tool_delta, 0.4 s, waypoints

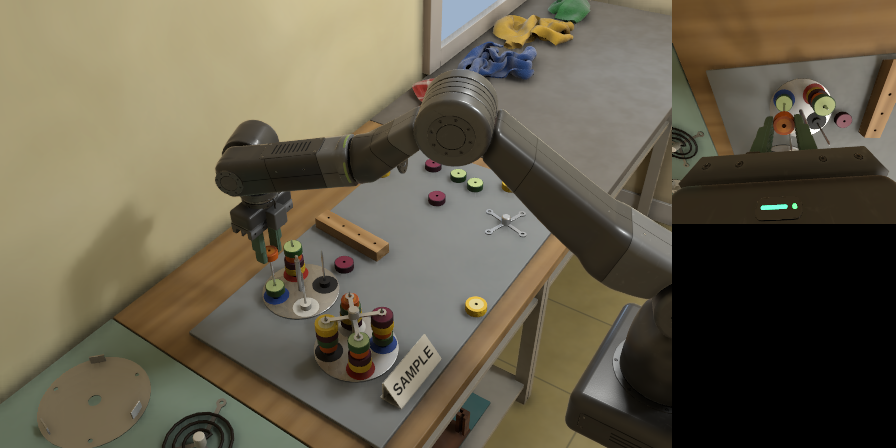R -179 854 977, 0 100 0, 60 0 80, 29. Base. Camera 983, -4 63 77, 100 6 0

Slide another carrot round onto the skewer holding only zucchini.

R501500514500500499494 B500500500
